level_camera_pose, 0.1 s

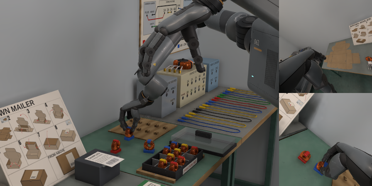R -35 602 1648, -5 100 3, -86 -6 50, 15, tips 17 30 123, 25 61 124, 6 61 124, -13 40 59. L 71 184 871, 0 100 0, 99 0 14, 96, tips 17 13 122, 29 -106 123, 6 -107 125, -18 -107 121. Base. Camera 687, 0 27 96, 100 -1 0
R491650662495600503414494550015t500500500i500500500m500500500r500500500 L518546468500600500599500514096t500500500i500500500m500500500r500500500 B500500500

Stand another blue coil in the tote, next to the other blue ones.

R495642656495600503414494550000t503525491i499488496m500488495r500501498
